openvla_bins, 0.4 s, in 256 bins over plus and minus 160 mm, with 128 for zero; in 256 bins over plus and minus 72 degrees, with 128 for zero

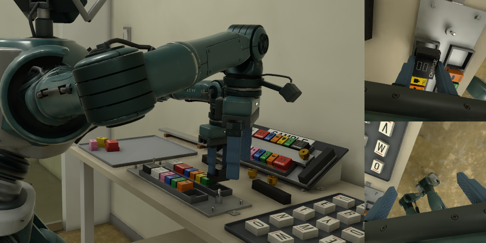R 101 72 797, -3 98 19, -29 18 -94, 110. L 98 126 1207, -4 98 20, -83 8 -55, 36. Base. Camera 435, 3 -98 -19

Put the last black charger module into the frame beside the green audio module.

128 128 128 128 128 128 255 128 135 129 129 128 128 60 128 128 128
